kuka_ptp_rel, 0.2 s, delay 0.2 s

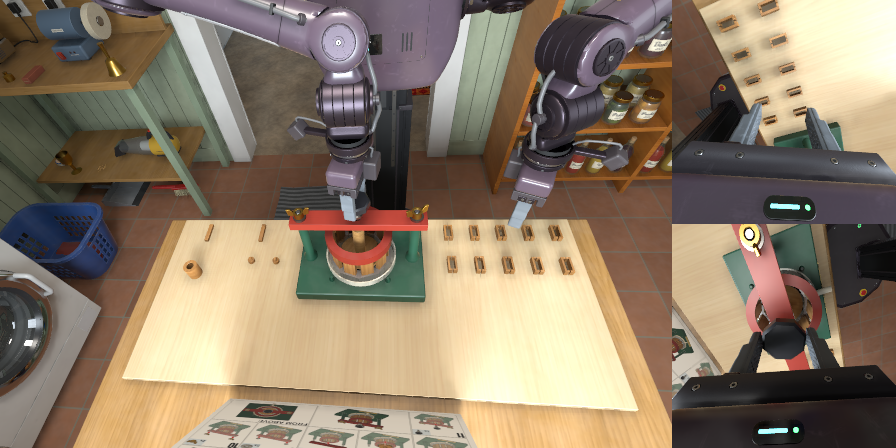R joints 120 22 -111 114 -71 22 104, 403 -53 228, 0 0 -100, -97 23 0, 53. L joints 128 55 -130 125 -72 13 41, 396 240 193, 0 0 -100, 92 -40 0, 54. Torso joints 771. Base. Camera 832 -1 728, -60 -13 -79, -7 99 -11

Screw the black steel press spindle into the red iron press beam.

R: PTP_REL {A1 -0.44, A2 0.12, A3 0.38, A4 -0.10, A5 -0.38, A6 -0.18, A7 22.17}
R: GRIP(66.2)
